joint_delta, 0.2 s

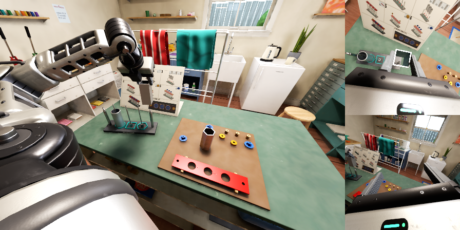R joints 53 56 -3 137 -101 64 3, 394 -161 457, 74 67 -7, 63 -66 40, 110. L joints 81 94 -57 127 -111 94 64, 385 455 271, 50 37 -78, 59 -81 0, 41. Torso joints 433. Base. Head 41 38. Camera 105 57 459, 60 52 -61, 66 -75 0

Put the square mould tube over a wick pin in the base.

L508598504493546453426460 B500500500 E499500
